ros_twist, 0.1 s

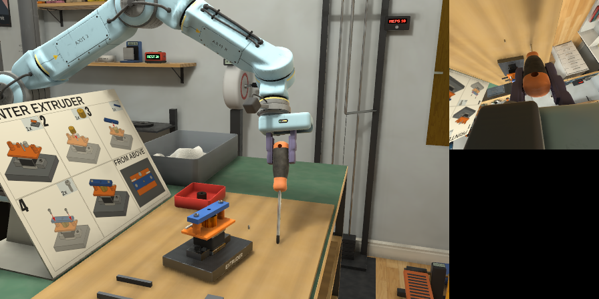R 728 -31 148, 12 -43 -89, 99 0 13, 32. Base. Camera 907 -843 361, -32 92 -23, 94 33 0

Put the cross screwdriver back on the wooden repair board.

twist: {linear: {x: 0.017, y: 0.116, z: -0.112}, angular: {x: 0.44, y: 0.01, z: 0.05}}
gripper: {position: 0.000}
cmd_vel: {linear: {x: 0.000, y: 0.000}, angular: {z: 0.00}}
